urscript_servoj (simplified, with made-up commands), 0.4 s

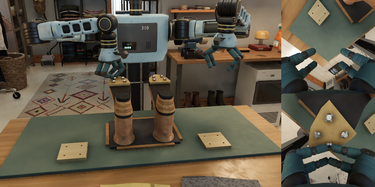R joints 95 49 -82 123 -82 97 -60, 380 -138 1068, 2 2 -100, 70 -71 1, 5, tips 19 -8 105, 19 13 105, -19 6 107, -19 -6 107. L joints 96 57 -76 99 -83 108 -92, 465 276 1125, 0 -1 -100, -71 -70 0, 54, tips 19 35 118, 19 -35 118, -19 -35 118, -19 35 118. Torso joints 732. Base. Camera 1311 -145 1383, -92 12 -37, 13 99 0
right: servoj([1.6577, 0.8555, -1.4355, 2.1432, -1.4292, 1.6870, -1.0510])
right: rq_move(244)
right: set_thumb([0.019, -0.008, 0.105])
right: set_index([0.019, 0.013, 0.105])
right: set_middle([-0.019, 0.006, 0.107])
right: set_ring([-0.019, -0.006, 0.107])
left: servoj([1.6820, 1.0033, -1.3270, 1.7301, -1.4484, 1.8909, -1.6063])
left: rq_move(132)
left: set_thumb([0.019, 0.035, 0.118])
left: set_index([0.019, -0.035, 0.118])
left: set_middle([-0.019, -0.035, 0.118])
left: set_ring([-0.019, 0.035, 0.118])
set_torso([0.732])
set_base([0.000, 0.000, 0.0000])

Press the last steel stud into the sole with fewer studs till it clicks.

right: servoj([1.6593, 0.8524, -1.4319, 2.1402, -1.4277, 1.6911, -1.0505])
right: rq_move(240)
right: set_thumb([0.019, -0.010, 0.107])
right: set_index([0.019, 0.012, 0.107])
right: set_middle([-0.019, 0.007, 0.107])
right: set_ring([-0.019, -0.007, 0.107])
left: servoj([1.6850, 1.0020, -1.3253, 1.7270, -1.4469, 1.8950, -1.6070])
left: rq_move(131)
set_torso([0.730])
set_base([0.000, 0.000, 0.0006])
